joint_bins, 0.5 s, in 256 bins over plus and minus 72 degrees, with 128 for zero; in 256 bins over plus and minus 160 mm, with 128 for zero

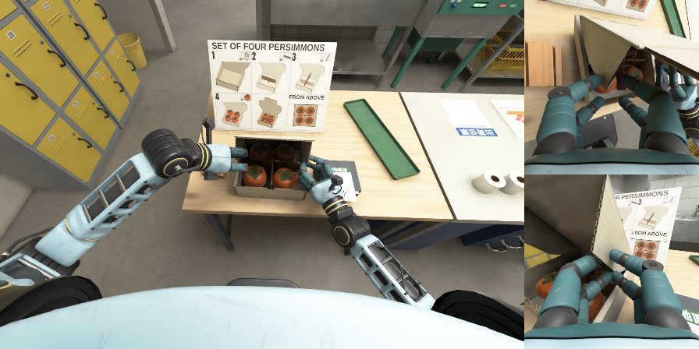R joints -19 26 -23 109 34 12 72, 473 -116 122, 90 43 3, 43 -90 -1, 0, tips 18 -9 131, 19 4 128, -19 5 130, -19 -5 129. L joints 15 39 -34 130 -141 72 -42, 442 78 159, 46 -46 -76, -20 -89 42, 22, tips 18 19 131, 19 -20 131, -19 -18 131, -19 18 131. Torso joints 751. Base. Camera 119 2 635, 51 2 -86, 3 -100 0

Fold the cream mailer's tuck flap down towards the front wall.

128 128 128 128 128 128 128 1 129 129 128 128 129 129 128 128 128 128 128 128 146 142 136 131 159 144 103 110 128 138 128 128 117 128 128 117 128 128 140 128 128 128 128 128
